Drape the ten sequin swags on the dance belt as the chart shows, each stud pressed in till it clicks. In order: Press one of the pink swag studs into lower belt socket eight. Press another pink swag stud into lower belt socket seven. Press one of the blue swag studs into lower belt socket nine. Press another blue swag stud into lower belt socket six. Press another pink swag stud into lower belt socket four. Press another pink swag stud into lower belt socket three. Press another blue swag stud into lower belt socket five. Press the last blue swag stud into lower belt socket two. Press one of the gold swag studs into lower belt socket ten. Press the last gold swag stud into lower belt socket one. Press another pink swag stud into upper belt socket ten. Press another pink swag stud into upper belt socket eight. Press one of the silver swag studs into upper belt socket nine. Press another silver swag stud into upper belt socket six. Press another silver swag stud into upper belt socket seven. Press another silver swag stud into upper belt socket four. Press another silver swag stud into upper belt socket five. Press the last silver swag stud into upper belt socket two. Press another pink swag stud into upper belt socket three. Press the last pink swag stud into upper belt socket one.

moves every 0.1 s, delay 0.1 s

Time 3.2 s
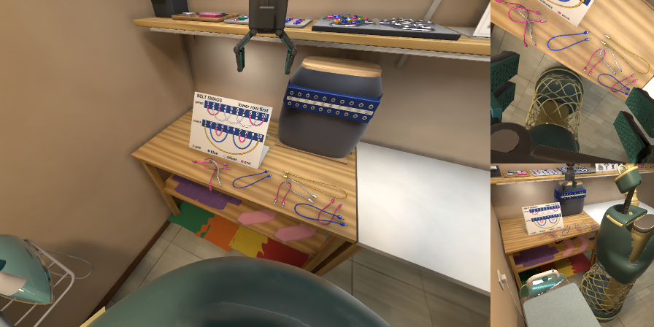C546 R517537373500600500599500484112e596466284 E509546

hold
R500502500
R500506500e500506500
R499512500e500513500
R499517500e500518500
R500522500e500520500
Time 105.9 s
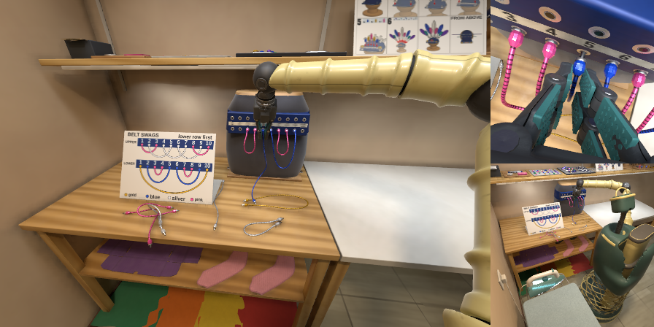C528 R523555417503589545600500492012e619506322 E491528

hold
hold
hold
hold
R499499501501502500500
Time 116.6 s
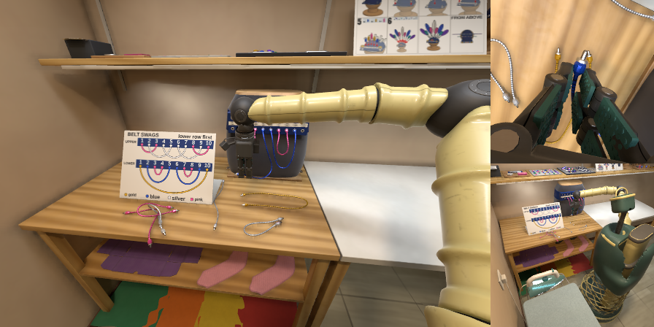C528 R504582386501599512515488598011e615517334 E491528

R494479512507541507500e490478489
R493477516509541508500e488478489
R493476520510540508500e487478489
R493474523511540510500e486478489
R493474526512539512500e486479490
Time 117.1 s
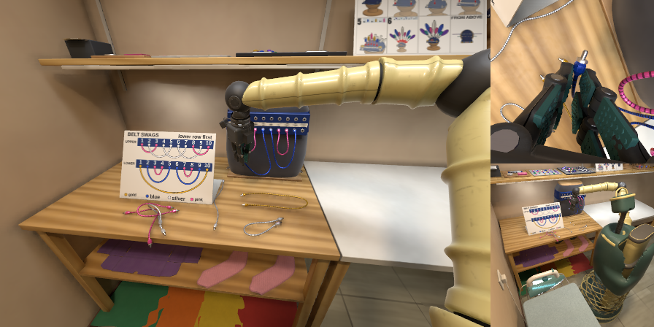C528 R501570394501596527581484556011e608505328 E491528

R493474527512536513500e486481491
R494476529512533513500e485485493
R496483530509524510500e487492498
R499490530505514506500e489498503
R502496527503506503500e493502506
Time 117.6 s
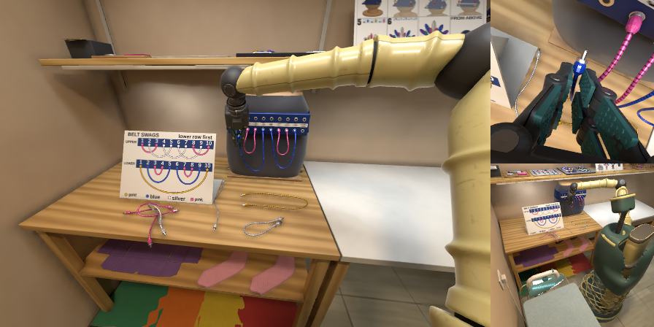C528 R498558410502590543600498499011e601496325 E491528

R502499520e496504506
R501500510
R500500503
hold
hold
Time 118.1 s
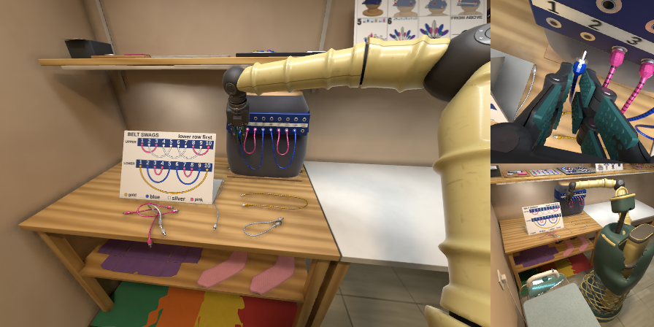C528 R499557417502589545600500496011e598497327 E491528

hold
R499500500500501500507
R498498503500502500500
R497497507500502500500
R498498508500502500500
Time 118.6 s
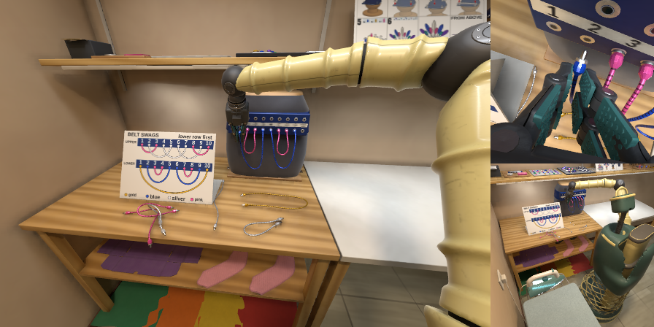C528 R498557418502589545600500494012e597497327 E491528

R499499506
R499499503
hold
hold
hold
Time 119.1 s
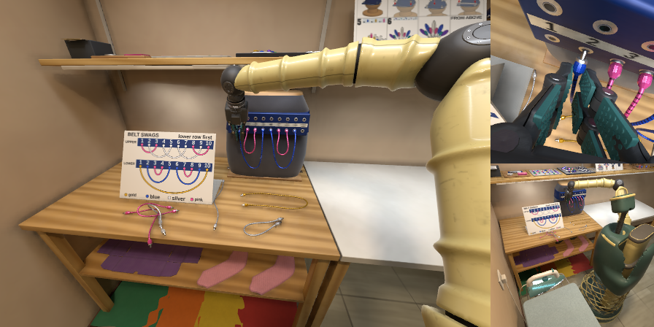C528 R498557421503589544600500493012e595497328 E491528

hold
R500498501
hold
R500496501
R500494501
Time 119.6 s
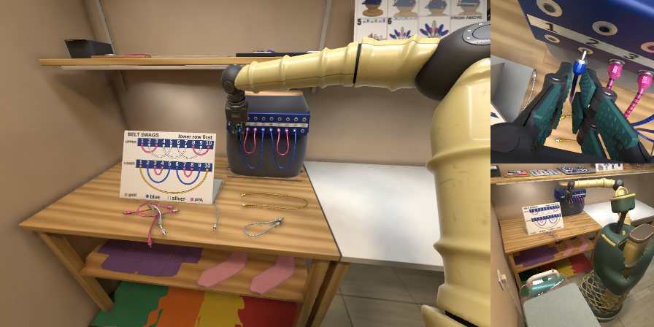C528 R498557421503590544600500493012e595497328 E491528

R499492500
R499493501
R500495501
R500498501
hold
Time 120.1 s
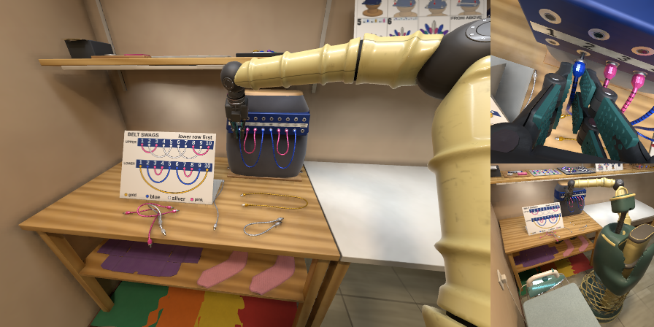C528 R498554421503590544600500493012e595496327 E491528

R499500501500500500490
hold
hold
hold
hold
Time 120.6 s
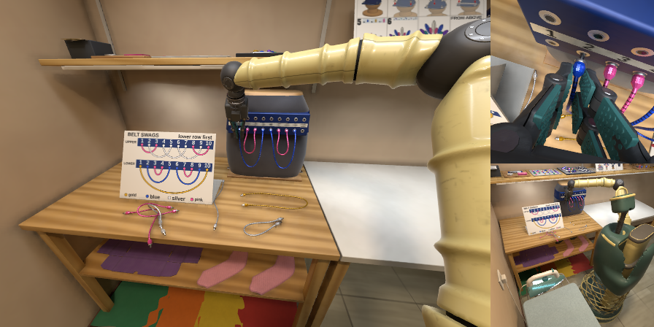C528 R498554421503590544600500493012e594496327 E491528

hold
hold
R500500500501500500500
R499501501505501500500e502499498
R499503501508502499500
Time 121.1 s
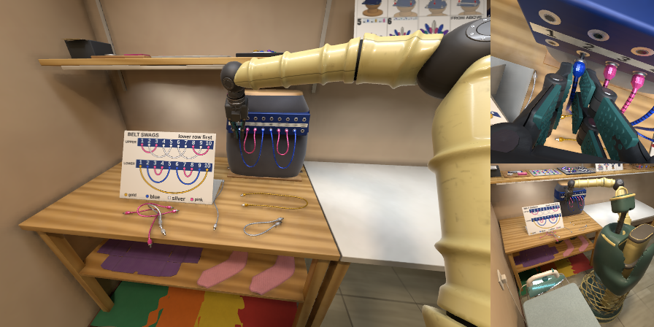C528 R498554421503589545600500492012e595496327 E491528

R499502502506501499500
R499501503
R500501505501500500500
R500501506
R500501506
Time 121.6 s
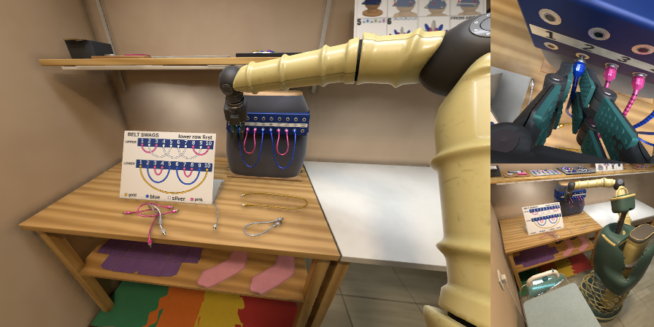C528 R498555422505585552600500491012e594495326 E491528

R500501507
R500501507
hold
hold
hold
